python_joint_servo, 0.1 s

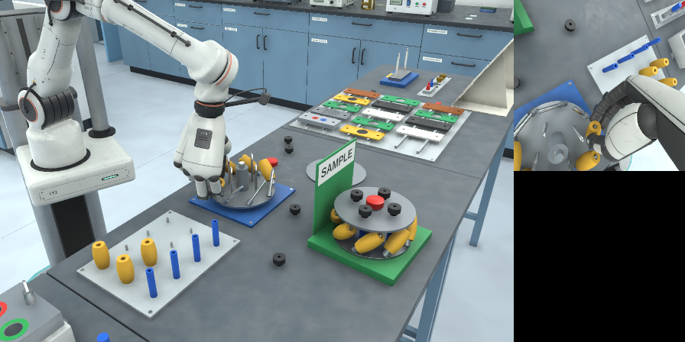R joints -28 27 84 -33 88 48, 557 281 76, -46 29 -84, 56 -64 -53, 20, tips 22 44 176, 34 86 178, 9 85 178, -14 61 79, -31 59 72. Torso joints 464. Camera 1399 -117 616, -75 45 -48, 53 85 -2
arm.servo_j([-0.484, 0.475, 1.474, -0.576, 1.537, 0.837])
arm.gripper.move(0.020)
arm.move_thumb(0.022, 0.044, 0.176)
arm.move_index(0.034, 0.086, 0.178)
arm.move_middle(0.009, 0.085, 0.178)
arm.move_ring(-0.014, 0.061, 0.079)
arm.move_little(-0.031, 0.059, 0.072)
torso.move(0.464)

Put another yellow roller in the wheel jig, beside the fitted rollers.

arm.servo_j([-0.486, 0.473, 1.482, -0.575, 1.532, 0.843])
arm.gripper.move(0.005)
arm.move_thumb(0.024, 0.056, 0.173)
arm.move_index(0.033, 0.079, 0.176)
arm.move_middle(0.009, 0.080, 0.176)
arm.move_ring(-0.015, 0.061, 0.079)
arm.move_little(-0.030, 0.059, 0.072)
